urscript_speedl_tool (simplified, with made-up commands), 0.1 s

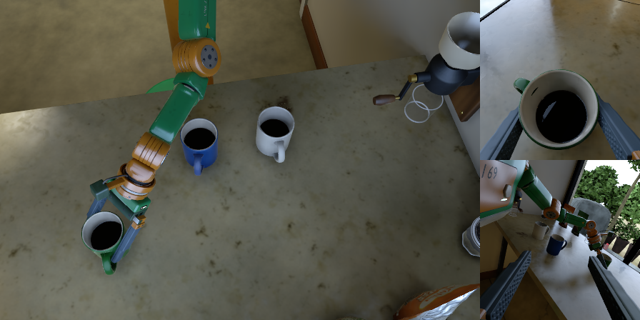R -426 694 720, 83 13 -55, -51 -25 -82, 80. L -244 884 234, -48 70 -53, -73 1 68, 77. Camera 942, 3 91 42, 100 -3 0

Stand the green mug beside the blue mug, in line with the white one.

right: speedl(in_tool([-0.003, 0.004, 0.000, 0.00, 0.00, 0.00]), a=5)
right: rq_move(0)
left: speedl(in_tool([0.057, -0.010, -0.051, 0.00, 0.00, 0.00]), a=5)
left: rq_move(41)
